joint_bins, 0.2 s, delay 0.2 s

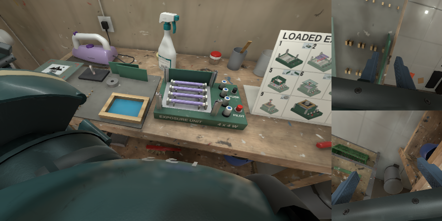R joints 104 92 -83 131 -77 105 -110, 290 -367 162, 1 -1 -100, 49 87 0, 110. L joints 89 126 -82 81 -90 98 -111, 77 716 118, -1 0 -100, -91 -41 1, 30. Torso joints 386. Base. Head 36 50. Camera 92 45 429, 52 38 -77, 59 -81 0

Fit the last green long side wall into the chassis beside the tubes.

128 128 128 128 128 128 128 255 124 115 129 88 127 123 101 38 128 128 128 128 128 128
